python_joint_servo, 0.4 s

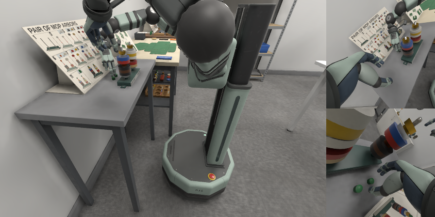R joints 120 2 45 60 7 -71 -101, 523 36 861, 1 0 -100, -50 87 0, 46, tips 13 10 105, 20 68 105, 5 69 105, -8 34 55. L joints 159 65 65 104 76 -41 -55, 407 261 1036, -15 -30 -94, -91 42 1, 44, tips 13 -11 104, 20 -68 106, 5 -68 105, -8 -34 55. Torso joints 546. Base. Camera 174 743 1150, 9 -81 -57, -99 -11 0
right.servo_j([2.086, 0.037, 0.788, 1.056, 0.114, -1.241, -1.756])
right.gripper.move(0.046)
right.move_thumb(0.013, 0.010, 0.105)
right.move_index(0.020, 0.068, 0.105)
right.move_middle(0.005, 0.069, 0.105)
right.move_ring(-0.008, 0.034, 0.055)
left.servo_j([2.777, 1.131, 1.126, 1.807, 1.319, -0.719, -0.968])
left.gripper.move(0.044)
left.move_thumb(0.013, -0.011, 0.104)
left.move_index(0.020, -0.068, 0.106)
left.move_middle(0.005, -0.068, 0.105)
left.move_ring(-0.008, -0.034, 0.055)
torso.move(0.546)
base.move(0.000, 0.000, 0.000)

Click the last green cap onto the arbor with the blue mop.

right.servo_j([2.064, 0.037, 0.774, 1.074, 0.103, -1.206, -1.766])
right.gripper.move(0.032)
right.move_thumb(0.013, 0.019, 0.105)
right.move_index(0.020, 0.059, 0.105)
right.move_middle(0.005, 0.061, 0.105)
left.move_thumb(0.013, -0.010, 0.105)
left.move_middle(0.005, -0.069, 0.105)
